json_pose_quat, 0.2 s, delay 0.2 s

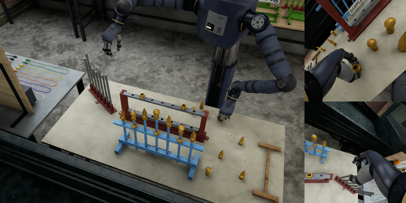R 661 -261 492, 0 0 -100, 100 0 0, 40, tips 15 20 125, 24 74 126, 6 74 125, -10 40 66, -21 39 59. L 270 239 20, 0 0 -100, -99 -13 0, 25, tips 15 -25 124, 24 -65 126, 6 -65 126, -10 -41 61, -21 -40 55. Base. Camera 1343 652 1252, -51 -48 -71, -68 73 -1
{"right": {"position": [0.661, -0.261, 0.492], "rotation": [0.000, -0.707, -0.707, 0.000], "gripper": 0.040, "thumb": [0.015, 0.020, 0.125], "index": [0.024, 0.074, 0.126], "middle": [0.006, 0.074, 0.125], "ring": [-0.010, 0.040, 0.066], "little": [-0.021, 0.039, 0.059]}, "left": {"position": [0.270, 0.239, 0.020], "rotation": [0.002, 0.751, -0.660, 0.002], "gripper": 0.025, "thumb": [0.015, -0.025, 0.124], "index": [0.024, -0.065, 0.126], "middle": [0.006, -0.065, 0.126], "ring": [-0.010, -0.041, 0.061], "little": [-0.021, -0.040, 0.055]}, "base": [0.000, 0.000, 0.000]}

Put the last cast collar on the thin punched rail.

{"right": {"thumb": [0.015, 0.019, 0.125], "middle": [0.006, 0.075, 0.125]}, "left": {"position": [0.288, 0.224, 0.060], "gripper": 0.010, "thumb": [0.016, -0.040, 0.120], "index": [0.023, -0.059, 0.124], "middle": [0.006, -0.057, 0.122], "ring": [-0.010, -0.042, 0.057], "little": [-0.021, -0.041, 0.052]}}
